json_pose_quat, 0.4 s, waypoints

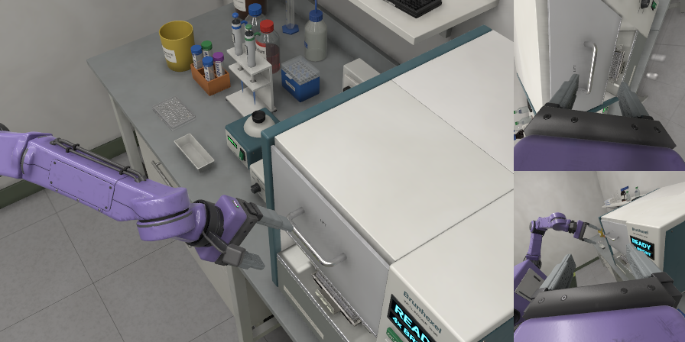R 508 -355 1382, 33 94 -7, 93 -34 -17, 94. L 588 8 1290, 70 -17 -69, -70 0 -71, 72. Camera 298 -506 2096, 33 60 -73, 84 -53 -6
{"right": {"position": [0.508, -0.355, 1.382], "rotation": [0.442, -0.631, -0.370, -0.519], "gripper": 0.094}, "left": {"position": [0.588, 0.008, 1.290], "rotation": [0.219, -0.625, 0.674, -0.327], "gripper": 0.072}}

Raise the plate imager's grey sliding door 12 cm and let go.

{"left": {"position": [0.546, 0.009, 1.294], "rotation": [0.219, -0.626, 0.675, -0.324], "gripper": 0.094}}
